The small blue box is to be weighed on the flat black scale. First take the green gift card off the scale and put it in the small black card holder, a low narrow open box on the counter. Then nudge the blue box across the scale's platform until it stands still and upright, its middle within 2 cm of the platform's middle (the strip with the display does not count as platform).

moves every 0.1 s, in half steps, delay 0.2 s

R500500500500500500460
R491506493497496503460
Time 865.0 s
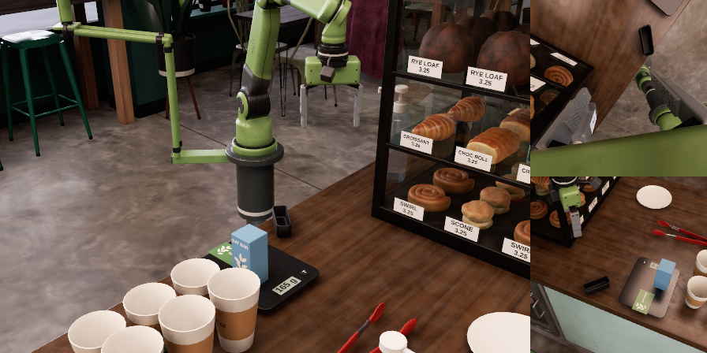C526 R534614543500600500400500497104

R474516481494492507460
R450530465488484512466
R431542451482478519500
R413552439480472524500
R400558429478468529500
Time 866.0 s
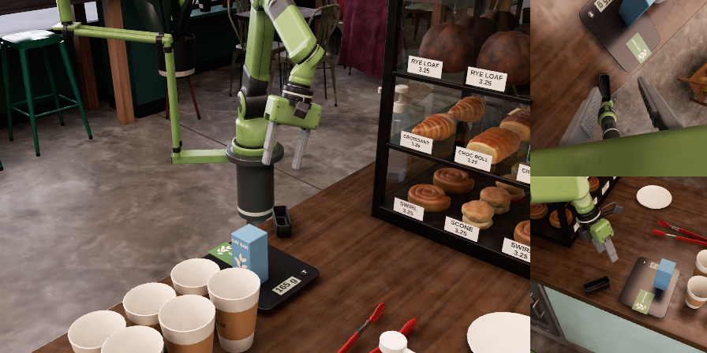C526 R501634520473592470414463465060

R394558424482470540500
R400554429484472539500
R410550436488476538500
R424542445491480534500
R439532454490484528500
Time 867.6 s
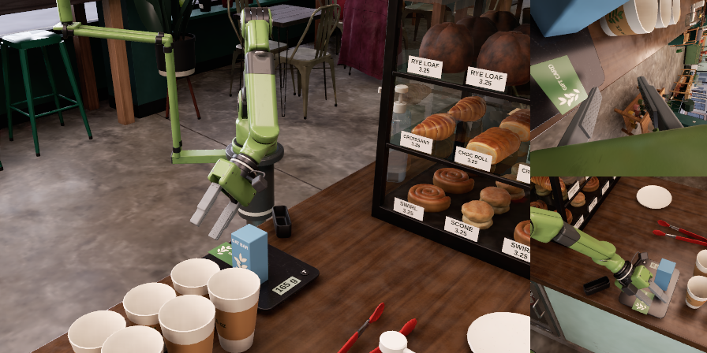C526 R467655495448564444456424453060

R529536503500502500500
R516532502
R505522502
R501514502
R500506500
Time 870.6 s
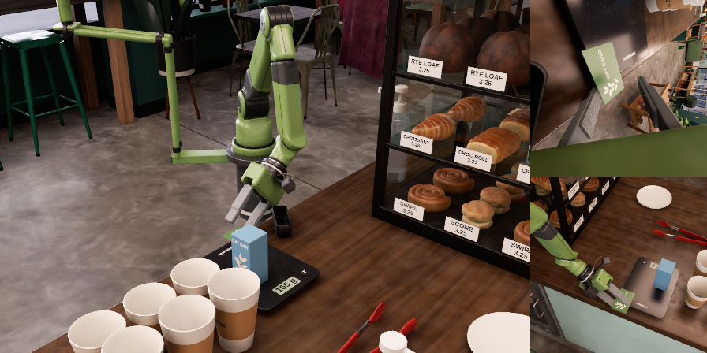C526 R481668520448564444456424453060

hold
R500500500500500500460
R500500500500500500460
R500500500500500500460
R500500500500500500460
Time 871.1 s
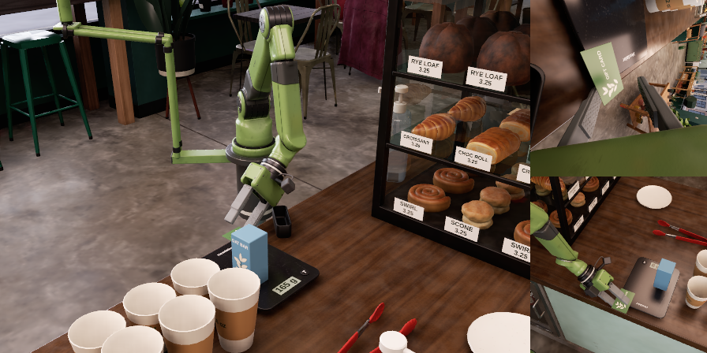C526 R481668520448564444456424453055

R500500500500500500464
hold
hold
hold
hold
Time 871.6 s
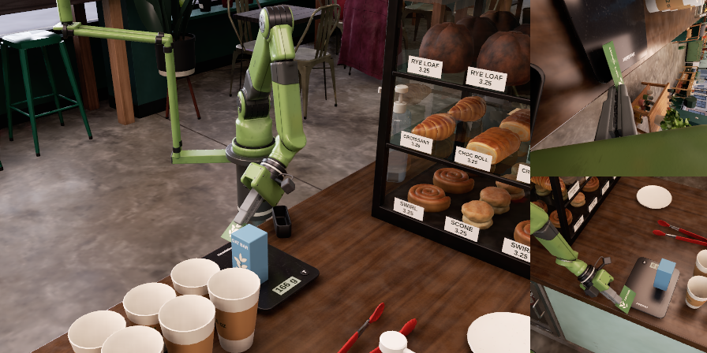C526 R481667520447564444456423454001

hold
hold
hold
R503488503
R504470505503500497500
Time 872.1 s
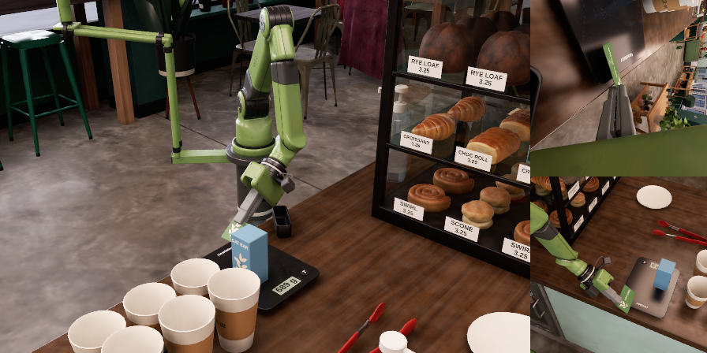C526 R480667520447563444456423454000

R511454511506508489500
R519454518510514478500
R533466527516522465500
R540480533520526459500
R545488535522530456500
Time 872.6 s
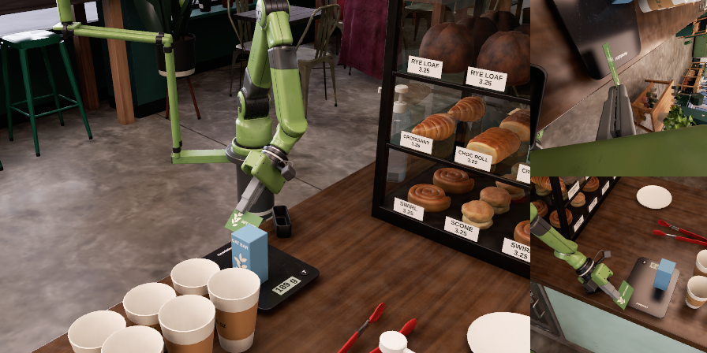C526 R484658523452574452443433453000

R546490537525532457500
R546490541528534458500
R548490541529536461500
R548488541530536463500
R548488541531536465500
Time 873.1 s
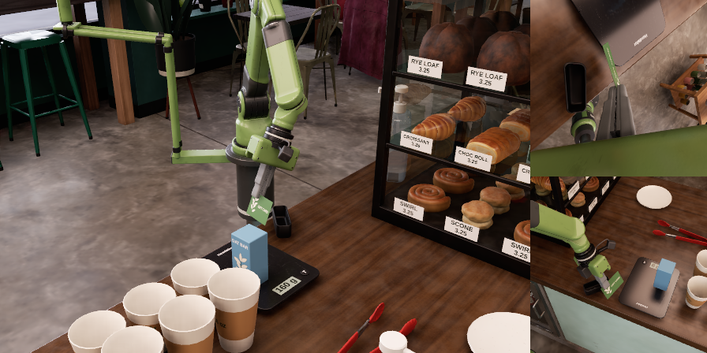C526 R494656531470593477415463462000

R545488539531534470500
R540490533528530475500
R531496528524526481500
R524502520519520488500
R514508513512512493500
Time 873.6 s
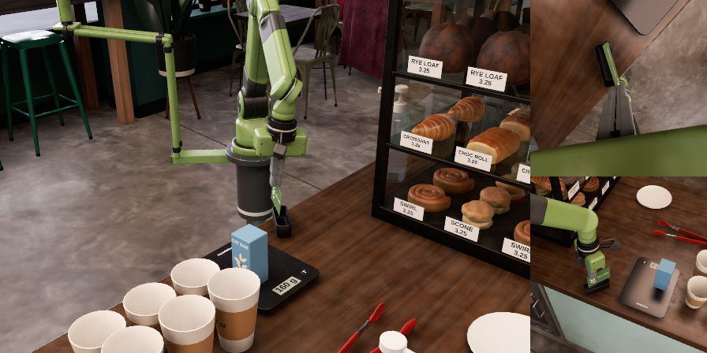C526 R505653540493600506402494483000

R508512508
R501510502
R500506500500500500500
hold
hold
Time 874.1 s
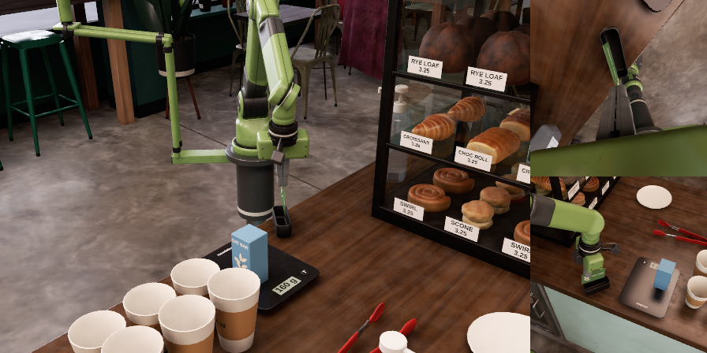C526 R507654542498599514400500490000

hold
R497506497
R495512493502498499500
R496516491
R500518489
R502518488
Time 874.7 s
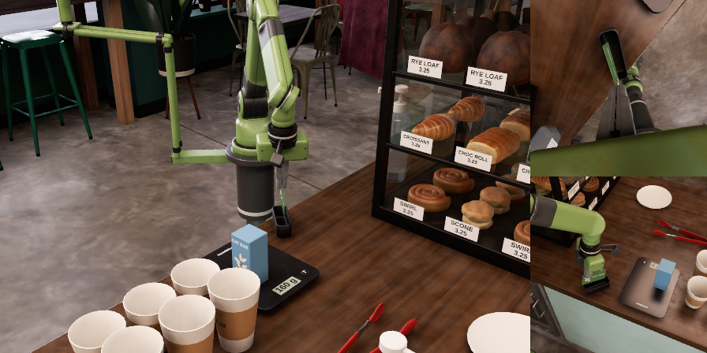C526 R507656541499599515401500489000

R502516488498500501500
R500520496494500501500
R501526502488500498500
R500532504484500498500
R500532504484500498500
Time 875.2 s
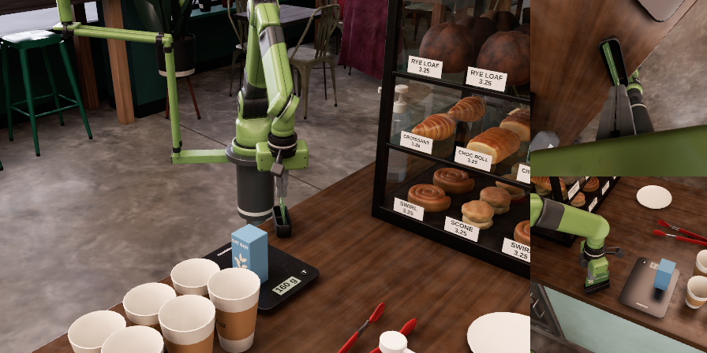C526 R507661540498599512401500489000

R500524504488500498500
R501514502493500499500
hold
hold
hold
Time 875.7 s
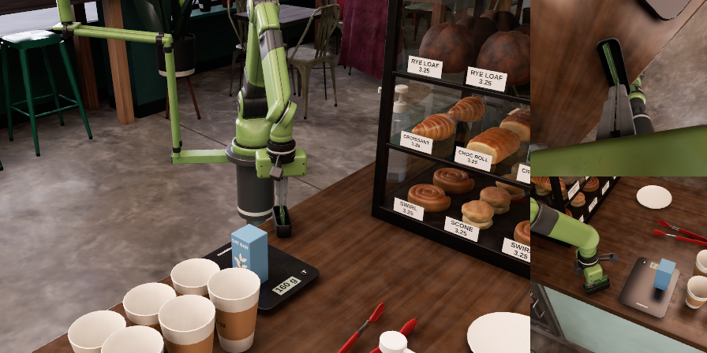C526 R507667540500600502401500489000

R498500501500500500516
hold
hold
hold
hold
hold
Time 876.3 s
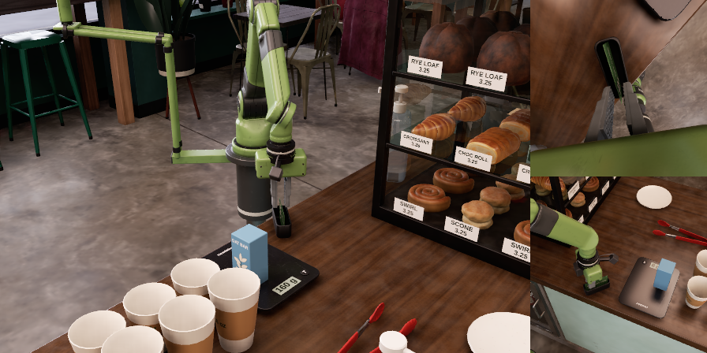C526 R507667541500600502401500489022

hold
hold
R500476500500500500540
R501452497500500500540
R501428487499508503540
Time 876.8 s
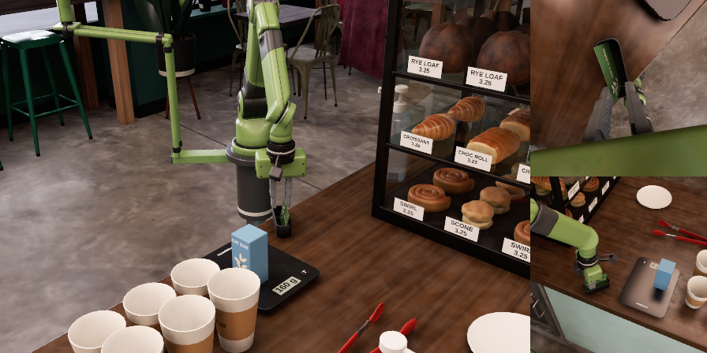C526 R507666541500600502401500489023

R498426470497520508540
R495446448493534514540
R494478429490546517540
R494498420488552518529
R493504418486554519500
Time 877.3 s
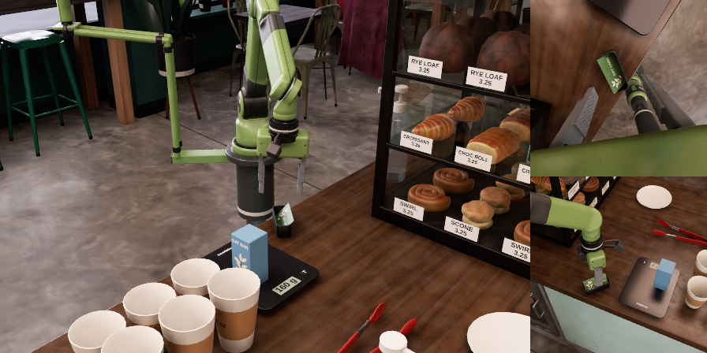C526 R506652530491600499401491514096

R493502418484554518500
R493502418481554517500
R494500420481552517500
R496502419478552516500
R493502418476552515500
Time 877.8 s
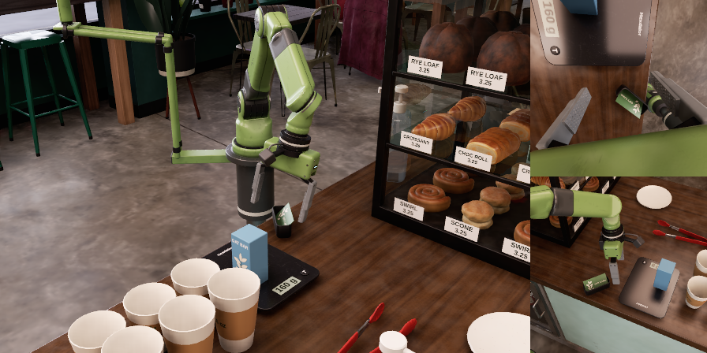C526 R505652511475597493418483554104

R493502418474550515500
R494500424475546513500
R497500432476540510500
R496498445480534509500
R497500458483526507500
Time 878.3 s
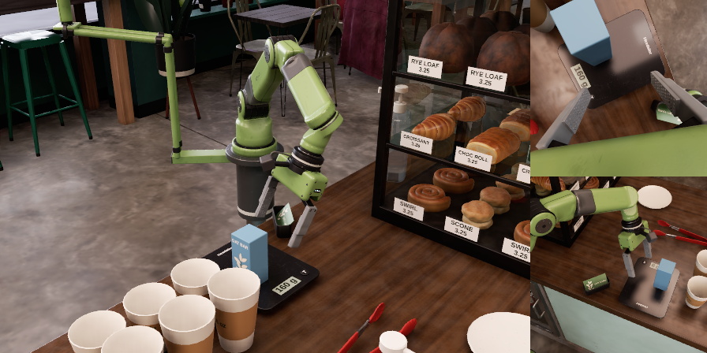C526 R503653491460591488451490587104

R498500470489516505500
R498500481493508503500
R499500492496504502500
hold
hold
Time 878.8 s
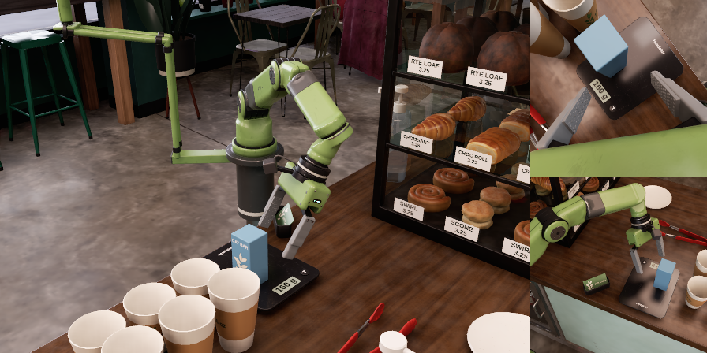C526 R502652486455588486461495592104

R489508494
R477516486
R458530479500502500500
R448538474
R443540474
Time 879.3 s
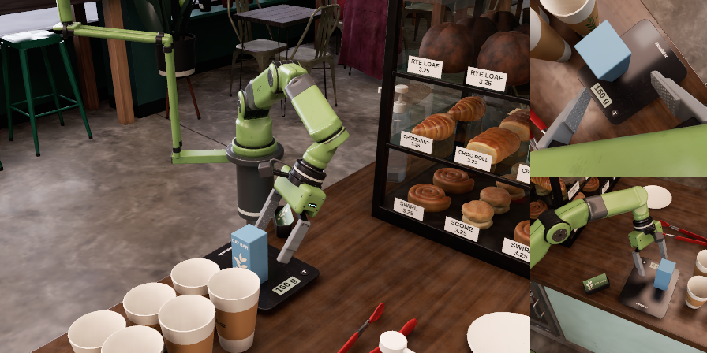C526 R499655484455588486462495592104

R450536475
R462528482
R471520488
R480510504
R486502519
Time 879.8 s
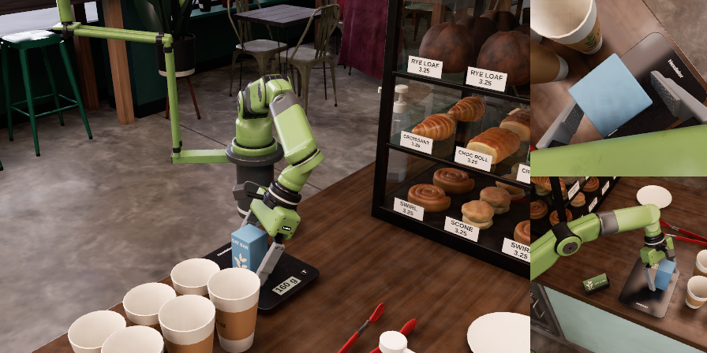C526 R487664479455588486462495592104

R491498525
R495500530
R497500534
R499500538
R499500538
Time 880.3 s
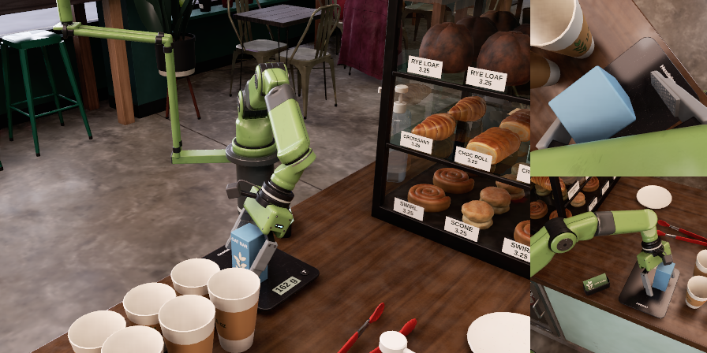C526 R485664486455588486462495592104

R500500537
R499500538
R500500537
R499500533
R500500526
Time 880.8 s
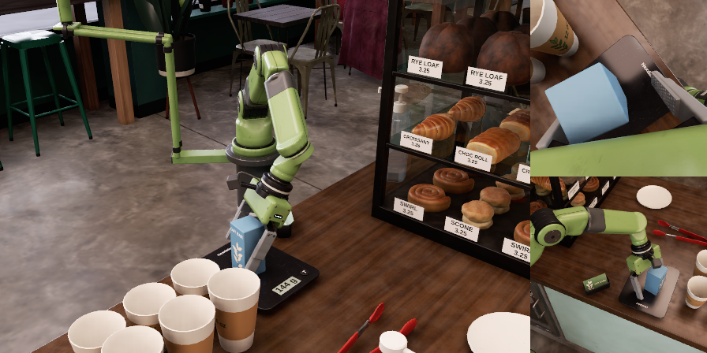C526 R485664494455588486462495592104

R501500517
R501500508
hold
hold
R504500490
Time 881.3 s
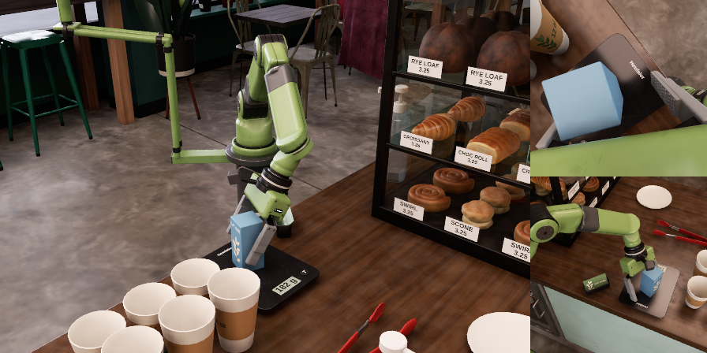C526 R485664497455588486462495592104

R511500480
R520494485
R527486502
R542472517
R557460526
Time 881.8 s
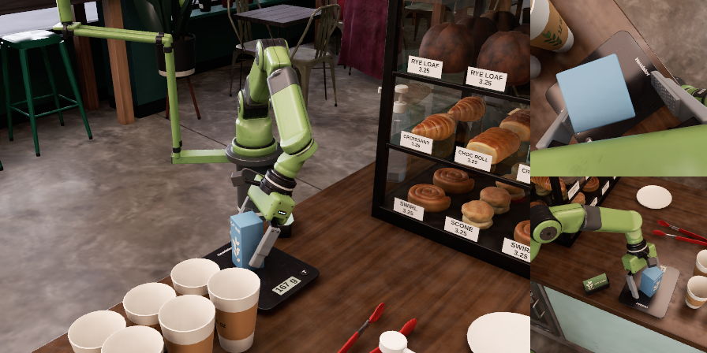C526 R489662496455588486462495592104

R569442529
R574430531
R571422529
R561426526
R545440520
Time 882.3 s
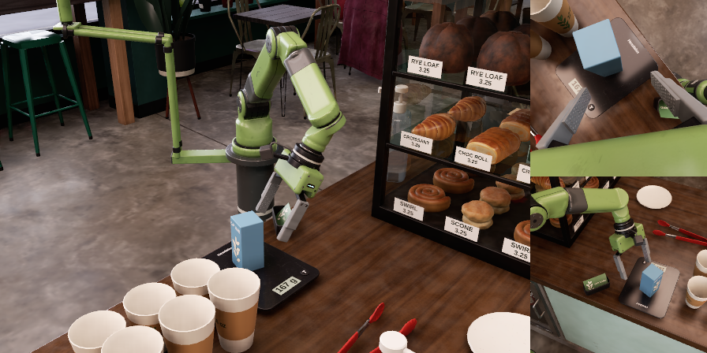C526 R504648502455588486462495592104

R532456515
R517476508
hold
R500500500
hold
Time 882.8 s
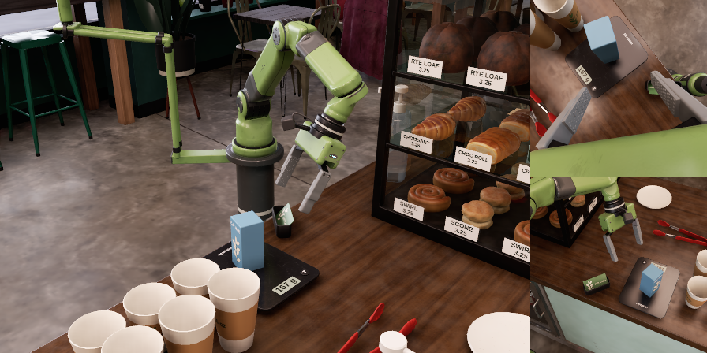C526 R511639505455588486462495592104

hold
hold
hold
hold
hold
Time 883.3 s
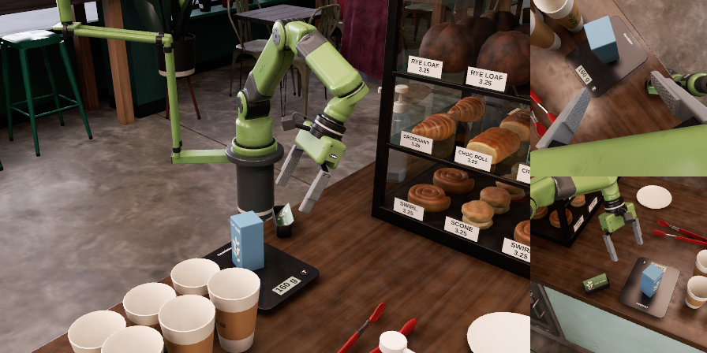C526 R512639505455588486462495592104

hold
hold
hold
hold
hold
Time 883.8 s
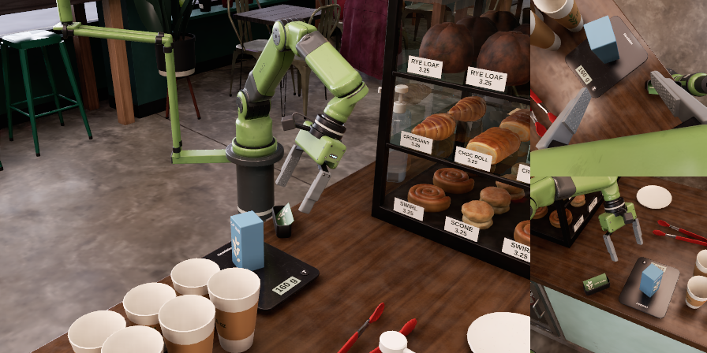C526 R511639505455588486462495592104

done
